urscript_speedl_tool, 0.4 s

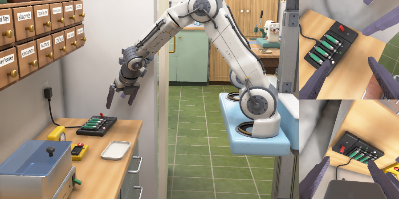R -122 414 1514, -54 82 -18, 31 0 -95, 80. L -119 426 1391, -27 82 51, 89 0 46, 80. Camera 543, 0 28 96, 100 1 0

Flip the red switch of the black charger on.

speedl(in_tool([0.002, 0.001, -0.004, 0.01, -0.01, 0.01]), a=5) # right
rq_move(1) # right
speedl(in_tool([-0.002, 0.001, -0.006, 0.00, 0.00, 0.00]), a=5) # left
rq_move(0) # left
